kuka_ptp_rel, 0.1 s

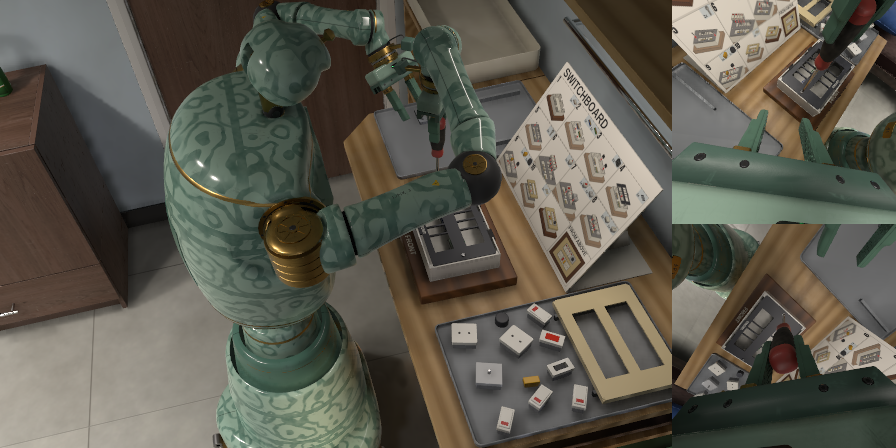R joints 105 -2 -76 88 141 -130 -5, 422 79 261, 0 2 -100, 60 80 2, 28. L joints 42 79 -25 137 115 -70 -172, 407 216 217, 31 -59 -74, -88 -47 0, 44. Torso joints 266. Base. Camera 85 -1005 1242, 6 67 -74, 97 -21 -11

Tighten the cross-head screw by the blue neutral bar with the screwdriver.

R: PTP_REL {A1 -1.45, A2 -0.60, A3 1.74, A4 -0.07, A5 0.92, A6 -3.43, A7 -9.42}
R: GRIP(18.6)
